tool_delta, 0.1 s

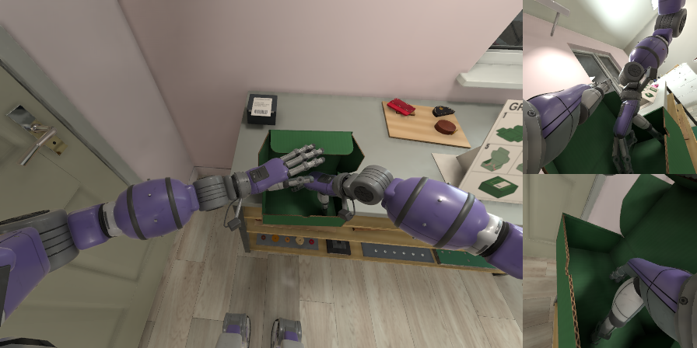R 154 568 297, -2 100 3, -73 -3 69, 96, tips 15 -12 123, 24 105 124, 6 107 125, -10 41 66. L 91 449 284, 68 68 27, -63 74 -24, 29, tips 56 -104 74, 27 -143 97, 4 -153 102, -18 -145 98. Base. Head 5 55. Camera 1382, 0 82 57, 100 0 0

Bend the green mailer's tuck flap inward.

R501496510503501500492t501508503i500500500m499490502r500500500 L514493486499500497501t501501500i500500500m500501501r500504505 B500500500 E499500
